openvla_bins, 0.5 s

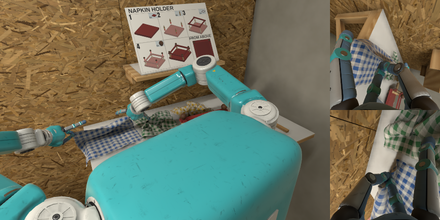R -159 29 1011, -29 29 91, -9 94 -33, 0, tips 0 2 121, 83 0 119, 0 7 128, -75 0 122. L -400 100 875, 28 0 96, -58 -80 16, 0, tips 0 0 123, 75 0 122, 0 -5 127, -83 0 119. Base. Camera 603, -4 -87 -49

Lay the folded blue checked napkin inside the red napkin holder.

139 149 120 100 138 124 0 128 128 128 128 128 128 128 128 128 128 128 128 141 154 119 121 145 121 0 128 128 128 128 128 128 128 128 128 128 128 128 128 128 128
